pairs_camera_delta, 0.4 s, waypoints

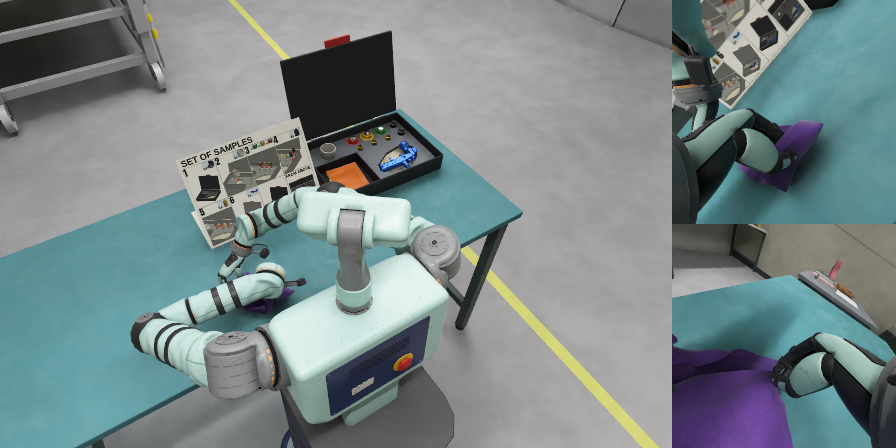R -297 191 1377, 12 82 56, -86 37 -36, 0, tips 13 35 103, 18 48 104, 4 48 104. L -170 207 1333, 13 73 67, 41 58 -71, 0, tips 13 -33 103, 18 -46 105, 3 -47 105. Base. Camera 1180, 0 -66 -75

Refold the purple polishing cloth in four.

R: position x=-7 y=+7 z=-6 rotation rx=+0.0 ry=+0.0 rz=+0.1 grip=+15 thumb thumb_x=-1 thumb_y=-10 thumb_z=+2 index index_x=+0 index_y=+5 index_z=+1 middle middle_x=+0 middle_y=+5 middle_z=+1 | L: position x=+0 y=+0 z=+0 grip=-1 thumb thumb_x=+2 thumb_y=-15 thumb_z=-6 index index_x=-1 index_y=+10 index_z=-4 middle middle_x=+1 middle_y=+5 middle_z=-3 | base forward=+0 left=+0 turn_left=+0.0
